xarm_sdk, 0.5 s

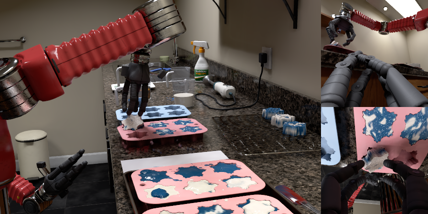R 524 -154 998, -16 13 -98, -57 -82 -2, 35, tips 18 -26 147, 18 25 147, -18 26 146, -18 -26 147. L 353 -64 861, 14 -72 68, -98 -19 0, 0, tips 18 -25 137, 18 -33 157, -18 -9 156, -18 9 156. Camera -421 -968 1293, 78 58 -23, 59 -81 -4
right.set_servo_cartesian([524.1, -153.6, 998.3, -179.0, 11.6, -34.4])
right.set_gripper_position(238)
right.move_thumb(18.2, -26.2, 146.7)
right.move_index(18.4, 25.2, 146.6)
right.move_middle(-18.4, 25.5, 146.3)
right.move_ring(-18.4, -25.6, 146.7)
left.set_servo_cartesian([352.7, -64.3, 860.7, 0.3, -47.2, 100.6])
left.set_gripper_position(0)
left.move_thumb(18.2, -25.5, 137.2)
left.move_index(18.4, -32.6, 156.6)
left.move_middle(-18.4, -9.3, 155.6)
left.move_ring(-18.4, 9.3, 155.6)

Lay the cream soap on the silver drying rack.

right.set_servo_cartesian([518.7, -155.9, 1001.2, -175.4, 0.5, -18.0])
right.set_gripper_position(504)
right.move_thumb(18.2, -45.8, 146.8)
right.move_index(18.4, 45.8, 146.7)
right.move_middle(-18.4, 45.9, 146.4)
right.move_ring(-18.4, -45.7, 146.7)
left.set_servo_cartesian([352.4, -64.2, 860.8, 0.3, -47.2, 100.6])
left.move_thumb(18.2, -32.3, 130.3)
left.move_index(18.4, -17.6, 155.2)
left.move_middle(-18.4, -8.6, 155.5)
left.move_ring(-18.4, 8.7, 155.4)
